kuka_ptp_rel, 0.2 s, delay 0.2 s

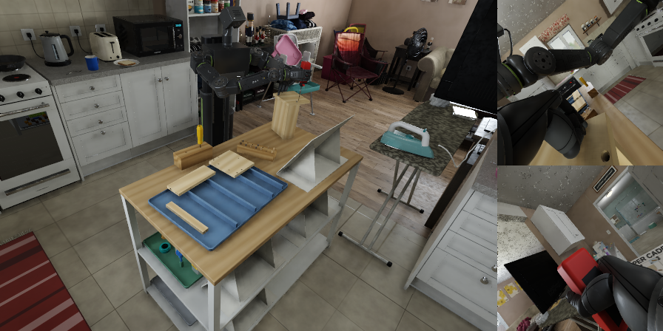R joints 75 4 -62 73 58 -16 89, 600 212 1203, -10 99 -3, 98 10 19, 3, tips 21 28 101, 15 49 97, 4 38 94, -11 41 97, -24 52 92. L joints 57 50 -42 105 108 -69 -31, 484 123 1043, 0 -35 -94, -23 91 -34, 0, tips 18 -37 68, 14 -43 105, 5 -36 62, -8 -34 56, -19 -33 51. Torso joints 692. Base. Camera 1744 -945 1646, -67 47 -57, 53 84 7

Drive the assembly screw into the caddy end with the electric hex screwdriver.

R: PTP_REL {A1 0.02, A2 0.01, A3 -0.02, A4 -0.02, A5 0.05, A6 0.02, A7 -0.02}
R: GRIP(0.0)
